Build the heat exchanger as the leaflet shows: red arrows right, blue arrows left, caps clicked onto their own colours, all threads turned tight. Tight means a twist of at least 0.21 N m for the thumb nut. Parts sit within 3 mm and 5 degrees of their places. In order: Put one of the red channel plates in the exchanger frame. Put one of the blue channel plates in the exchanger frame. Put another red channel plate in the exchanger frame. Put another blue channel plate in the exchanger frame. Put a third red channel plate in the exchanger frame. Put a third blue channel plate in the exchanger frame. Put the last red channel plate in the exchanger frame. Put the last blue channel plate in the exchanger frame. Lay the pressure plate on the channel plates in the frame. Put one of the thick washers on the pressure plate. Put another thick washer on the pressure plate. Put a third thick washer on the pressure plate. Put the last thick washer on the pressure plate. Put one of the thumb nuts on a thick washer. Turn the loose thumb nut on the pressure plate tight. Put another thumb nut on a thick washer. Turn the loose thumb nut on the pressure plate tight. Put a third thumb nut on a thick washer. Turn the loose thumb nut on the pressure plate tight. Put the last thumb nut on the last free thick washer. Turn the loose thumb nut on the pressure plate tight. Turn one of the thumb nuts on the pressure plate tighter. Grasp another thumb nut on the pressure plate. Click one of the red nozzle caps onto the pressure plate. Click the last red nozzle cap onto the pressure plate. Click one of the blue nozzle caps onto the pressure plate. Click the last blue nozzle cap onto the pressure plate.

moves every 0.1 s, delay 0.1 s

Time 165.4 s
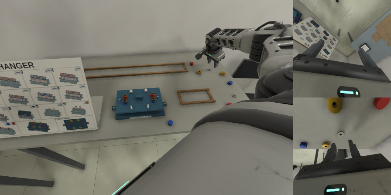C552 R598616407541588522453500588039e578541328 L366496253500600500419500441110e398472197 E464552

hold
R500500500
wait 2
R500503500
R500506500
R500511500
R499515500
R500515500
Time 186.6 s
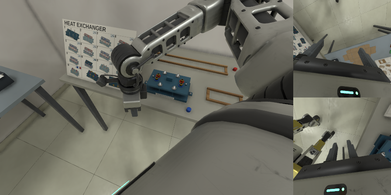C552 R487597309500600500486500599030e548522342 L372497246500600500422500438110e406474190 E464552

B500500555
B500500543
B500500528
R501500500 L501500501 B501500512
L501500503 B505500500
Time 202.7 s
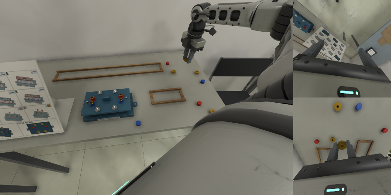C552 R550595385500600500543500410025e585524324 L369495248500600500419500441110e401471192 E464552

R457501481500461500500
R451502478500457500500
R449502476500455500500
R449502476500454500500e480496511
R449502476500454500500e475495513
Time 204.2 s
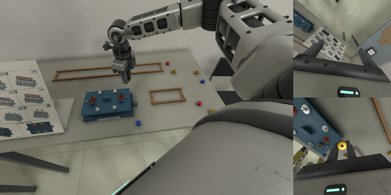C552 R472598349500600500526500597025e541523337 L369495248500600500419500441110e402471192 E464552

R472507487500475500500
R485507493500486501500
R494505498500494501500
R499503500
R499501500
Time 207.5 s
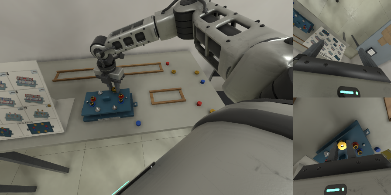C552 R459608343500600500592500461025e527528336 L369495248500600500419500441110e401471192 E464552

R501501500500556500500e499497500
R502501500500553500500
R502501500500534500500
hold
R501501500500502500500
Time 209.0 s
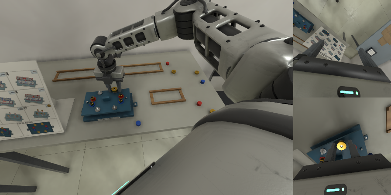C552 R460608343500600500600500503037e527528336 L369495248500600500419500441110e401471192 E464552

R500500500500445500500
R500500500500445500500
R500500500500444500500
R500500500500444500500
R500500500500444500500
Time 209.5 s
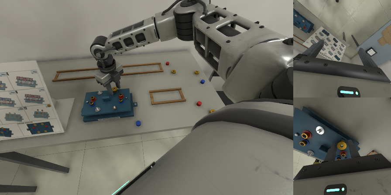C552 R460608343500600500549500587037e527529336 L369495248500600500419500441110e401471192 E464552

R500500500500444500500
R500500500500444500500e500497500
R500500500500444500500
R500500500500444500500
R500500500500445500500
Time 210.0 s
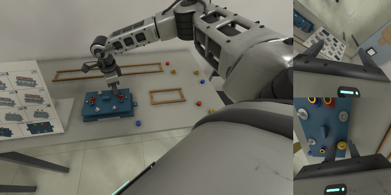C552 R460608343500600500450500587037e527528336 L369495248500600500419500441110e401471192 E464552

R500500500500445500500
R500500500500444500500
R500500500500444500500
R500500500500444500500
R500500500500444499500
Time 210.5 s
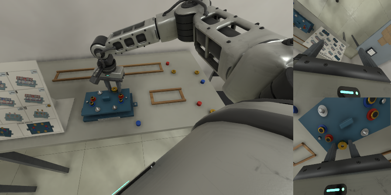C552 R460608343500600500400500502037e528530336 L369495248500600500419500441110e401471192 E464552

R500500500500452499463e497499500
R500500500500490500500 Le500500500
R500500500500531500500
R501499501500552500500
R501500501500557500500
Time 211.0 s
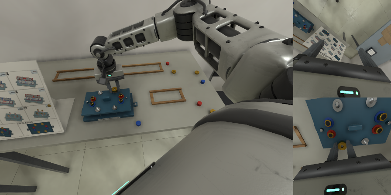C552 R459611350500600500401500485025e527532342 L367498257500600500418500443110e398474200 E464552

R501500501500557500500
R501500501500557500500
R501500501500557500500
R501500501500557500500
R502500501500558500500
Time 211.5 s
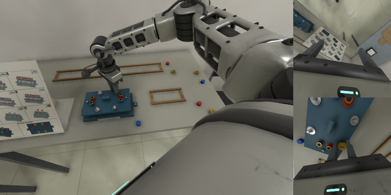C552 R459608343500600500435500576025e527529336 L369495248500600500419500441110e402471192 E464552

R502500501500558500500e500495500
R502500500500557500500 Le500500500
R502500500500557499500
R502500500500557499500
R502500500500557500500
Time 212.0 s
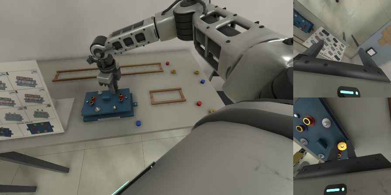C552 R459608343500600500532500595025e527529336 L369495248500600500419500441110e401471192 E464552

R502500500500557500500
R502500500499557499500e498498500
R502500499499557499500
R501500499500557500500
R501500499500557500500
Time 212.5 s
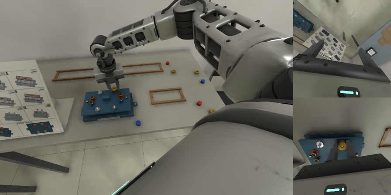C552 R459608343500600500598500522025e527528336 L369495248500600500419500441110e402471192 E464552

R501500499500557500500
R501500499500557500500e499497500
R501500499500557500500
R501500499500557500500
R500500499500553500500
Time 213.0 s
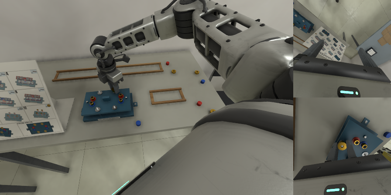C552 R460608343500600500568500427025e527527336 L369495248500600500419500441110e402471192 E464552

R500500500500533500500
R500500500500512500500
hold
hold
R500500500500477500512
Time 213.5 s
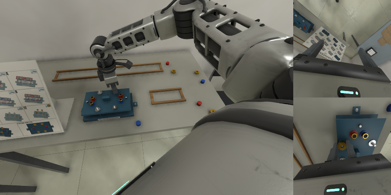C552 R460608343500600500534500406025e527527336 L369495248500600500419500441110e401471192 E464552

R500500500500454500500
R500500500500445500500
R500500500500445500500e500498500
R500500500500444500500
R500499500500444500500
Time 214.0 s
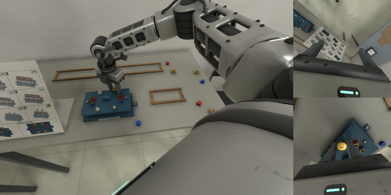C552 R460608343500600500593500462037e527528336 L369495248500600500419500441110e401471192 E464552

R500500500500444500500
R500500500500444500500
R500500500500444500500
R500500500500445500500
R500500500500445500500
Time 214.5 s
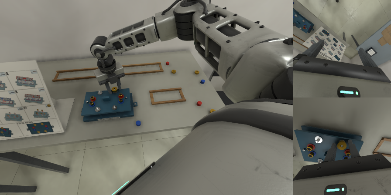C552 R460608343500600500580500560037e527529336 L369495248500600500419500441110e401471192 E464552

R500500500500444500500e499498500
R500500500500444500500
R500500500500444500500
R500500500500444500500
R500500500500444500500
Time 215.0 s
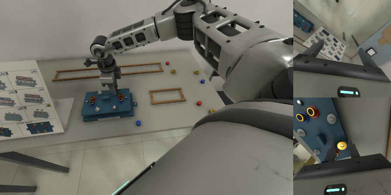C552 R460608343500600500489500599037e527528336 L369495248500600500419500441110e402471192 E464552

R500500500500444500500
R500500500500444500500
R500500500500445500500
R500500500500445500500e499498500
R500500500500444500500
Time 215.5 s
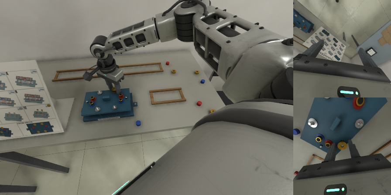C552 R460608343500600500409500542037e528530336 L369495248500600500419500441110e402471192 E464552

R500500500500444500500
R500500500500444500500
R500500500500452500463
R500500500500490500500
R501500500500531499500
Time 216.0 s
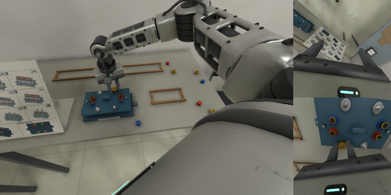C552 R459608343500600500411500454025e528530336 L369495248500600500419500441110e401471192 E464552

R501500500500552500500e500496500
R501500500500556500500
R501500500500556500500
R501500500500556500500
R501500500500556500500
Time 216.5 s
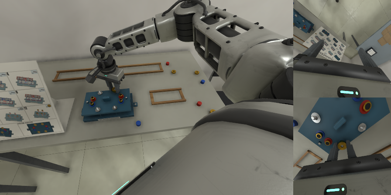C552 R459608343500600500411500545025e527529336 L369495248500600500419500441110e401471191 E464552

R501500500500556500500
R501500500500556500500e500497500
R501500500500556500500
R501500500500556500500
R501500500500555500500
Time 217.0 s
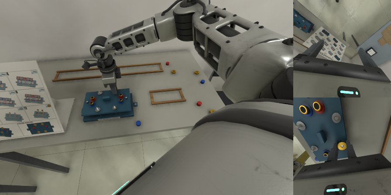C552 R459608343500600500493500600025e527529336 L369495248500600500419500441110e401471191 E464552

R501501500500555500500
R501501500500556500500e500498500
R501501500500556500500
R501501500500556500500
R501501500500556500500
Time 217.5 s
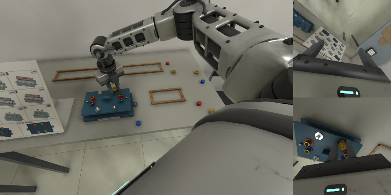C552 R459608343500600500581500558025e527528336 L369495248500600500419500441110e402471192 E464552

R501501500500556500500
R501501500500556500500e500497500
R501501500500556500500
R501501500500556500500
R501501500500556500500
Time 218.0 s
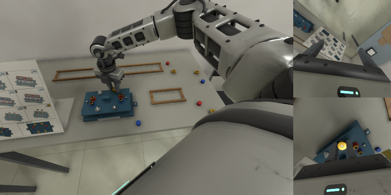C552 R459608343500600500592500460025e527528336 L369495248500600500419500441110e402471192 E464552

R501501500500556500500
R501501500500552500500
R501501500500533500500
R501501500500513500500
hold
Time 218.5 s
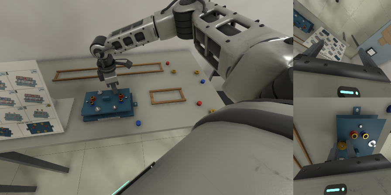C552 R460608343500600500535500406025e527528336 L369495248500600500419500441110e402471192 E464552

hold
R501501500500476500512e500497500
R501501500500453500500
R500500500500444501500
R499499500500444501500
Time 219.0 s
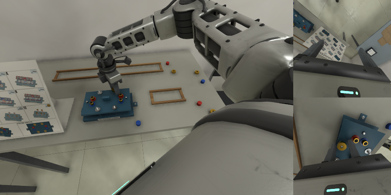C552 R460608343500600500570500429037e526527336 L369495248500600500419500441110e402471192 E464552

R499500500500444500500
R500500500500444500500
R500500500500444500500
R500500500500445500500
R500500500500445500500e499498500
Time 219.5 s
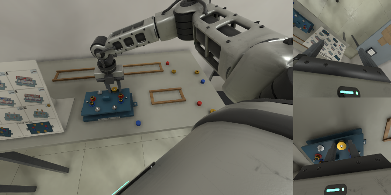C552 R460608343500600500597500524037e527529336 L369495248500600500419500441110e402471192 E464552

R500500500500444500500
R499499500500444500500
R500500500500444500500
R500500500500444501500
R500500500500444501500
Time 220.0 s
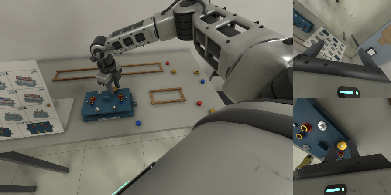C552 R460608343500600500530500595037e527529336 L369495248500600500419500441110e402471192 E464552

R500500500500444500500
R500500500500444500500e498499500
R500500500500445500500
R500500500500445500500
R500500500500444500500
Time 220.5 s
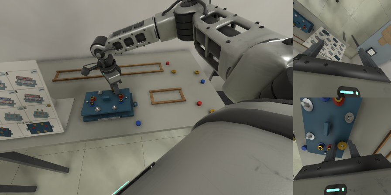C552 R460608343500600500434500575037e527529336 L369495248500600500419500441110e402471192 E464552

R500500500500444500500
R500500500500444500500
R500500500500444500500
R500500501500444500500e499498500
R500500500500452500463
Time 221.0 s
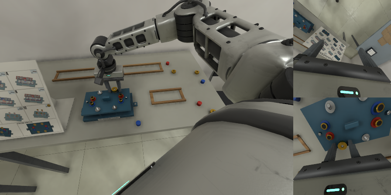C552 R460608343500600500402500482037e528530336 L369495248500600500419500441110e401471192 E464552

R500500500500490500500
R500501500500531500500
R501501500500552500500
R501501500500556500500
R501501500500556499500e498498500
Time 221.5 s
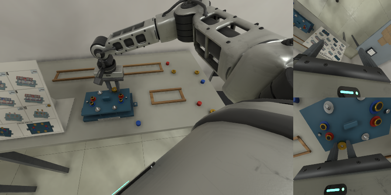C552 R459608343500600500400500505025e528530336 L369495248500600500419500441110e401471192 E464552

R501501500500556500500
R501501500500556500500
R501501500500556500500
R501501500500556500500
R501501500500556500500
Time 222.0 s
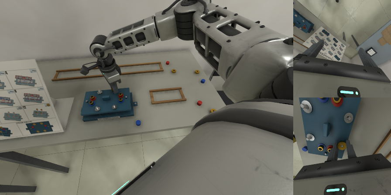C552 R459607343500600500453500588025e527528336 L369494248500600500419500441110e402471192 E464552

R501501500500556500500e499497500
R501501500500556500500
R501501500500556500500
R501501500500556500500
R501501500499556500500
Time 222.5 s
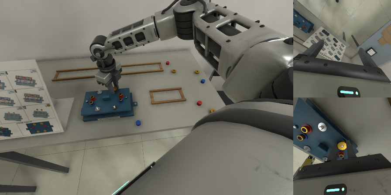C552 R459607343500600500552500586025e527528336 L369494248500600500419500441110e402471192 E464552

R501501500499556500500
R501501500500556500500e498498500
R501501500500555500500
R501501500500555500500
R501501500500556500500
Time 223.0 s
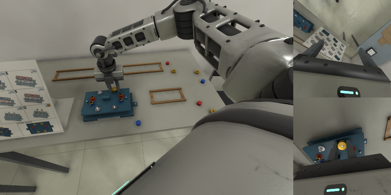C552 R459608343500600500600500500025e527528336 L369494248500600500419500441110e402471192 E464552

R501501500500556500500
R501501500500556500500e498498500
R501501500500556500500
R501501500500552500500
R501501500500533500500
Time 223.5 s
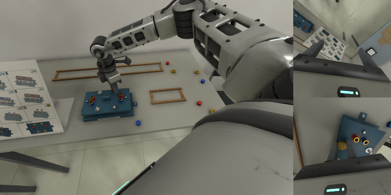C552 R459608343500600500552500415025e527527336 L369494248500600500419500441110e402471192 E464552

R501501500500513500500
hold
hold
R501501500500477500512
R501501500500454500500
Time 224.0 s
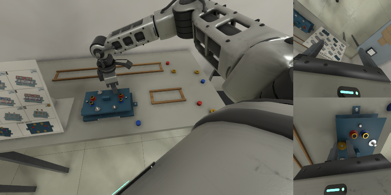C552 R460608343500600500537500407027e527527336 L369494248500600500419500441110e402471192 E464552

R500500500500444501500
R499499500500444500500e499499500
R499499500500444500500
R499500500500444500500
R500501500500444500500
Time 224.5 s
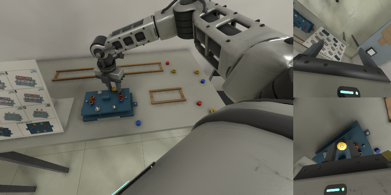C552 R460608343500600500598500482037e527527336 L369494248500600500419500441110e402471192 E464552

R500500500500444500500
R500499500500444500500
R500500500500444500500e499497500
R500500500500444500500
R500500500500444500500
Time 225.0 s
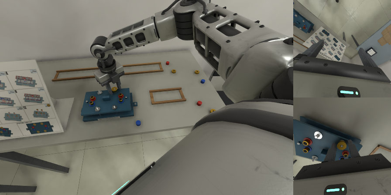C552 R460608343500600500566500575037e527528336 L369494248500600500419500441110e402471192 E464552

R500500500500444500500
R500500500500445500500
R500500500500445500500
R500500500500444500500
R500500500500444500500
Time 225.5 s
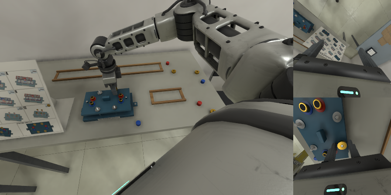C552 R460608343500600500469500595037e527529336 L369494248500600500419500441110e402471192 E464552

R500500500500444500500
R500500500500444500500e499498500
R500500500500444500500
R500500500500444500500
R500501500500445500500
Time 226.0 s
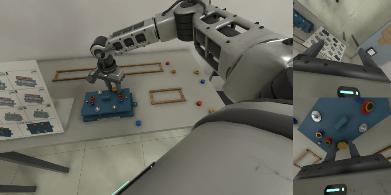C552 R460608343500600500403500522037e527529336 L369495248500600500419500441110e402471192 E464552

R500500500500445500500
R500500500500452500463
R500500500500489500500
R500500500500531500500e498497500
R501500501500552499500
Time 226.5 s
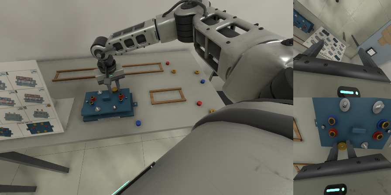C552 R459608343500600500406500465025e528530336 L369495248500600500419500441110e402471192 E464552

R501500501500556499500
R501500501500556500500
R501500501500556500500
R501500501500556500500
R501500501500557500500
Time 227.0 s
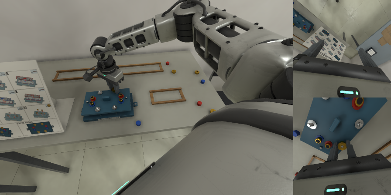C552 R459612350500600500422500563025e527533342 L367498257500600500418500442110e398474200 E464552

R502500501500557500500e500496500
R502500501500556500500
R502500501500556500500
R502500500500556500500
R502500500499556500500
